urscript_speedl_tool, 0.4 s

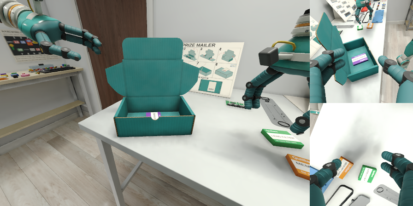R 259 133 213, 0 100 1, -16 -1 99, 75, tips 0 -47 146, 12 45 146, -12 45 147. L -177 12 322, 89 43 -13, -25 22 -94, 62, tips 0 40 146, 12 -39 146, -12 -39 146. Base. Head -3 27. Camera 251, 0 45 89, 100 0 0

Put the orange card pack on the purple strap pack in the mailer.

speedl(in_tool([-0.141, -0.118, 0.065, 0.00, 0.01, 1.06]), a=5) # right
rq_move(103) # right
set_thumb([0.000, 0.000, 0.000]) # right
set_index([0.000, 0.000, 0.000]) # right
set_middle([0.000, 0.000, 0.000]) # right
speedl(in_tool([0.016, -0.038, 0.002, 0.34, 0.32, -0.50]), a=5) # left
rq_move(129) # left
set_thumb([0.000, 0.000, 0.000]) # left
set_index([0.000, 0.000, 0.000]) # left
set_middle([0.000, 0.000, 0.000]) # left
set_base([0.000, 0.000, 0.000])
set_head([0.00, 0.00])
